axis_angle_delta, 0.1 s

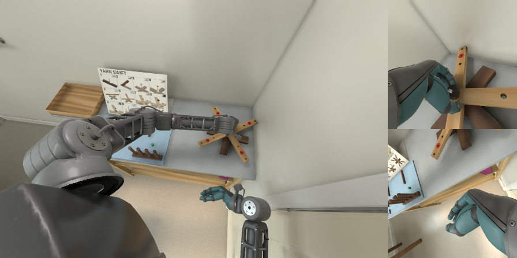R 251 79 172, -87 36 -33, 46 37 -80, 10, tips 15 34 125, 21 59 125, 4 59 125, -12 60 122. L 578 308 92, -1 0 -100, -91 -41 1, 42, tips 15 -18 124, 24 -75 125, 7 -75 125, -10 -40 66. Base. Head 61 62. Camera 191 56 879, 23 41 -88, 87 -49 0

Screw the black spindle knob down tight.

right position: 0.0 0.0 0.0; thumb: 0.0 0.0 -0.1; index: 0.0 0.0 0.0; middle: 0.0 0.0 0.0; ring: 0.0 0.0 0.0
left position: 0.2 0.0 0.1; rotation: 0.02 -0.01 1.00 27.0; gripper: 4.3; thumb: 0.0 0.0 0.0; index: 0.0 0.0 0.0; middle: 0.0 0.0 0.0; ring: 0.0 0.0 0.0
base: 0.0 0.0 0.0
head: -0.1 0.0
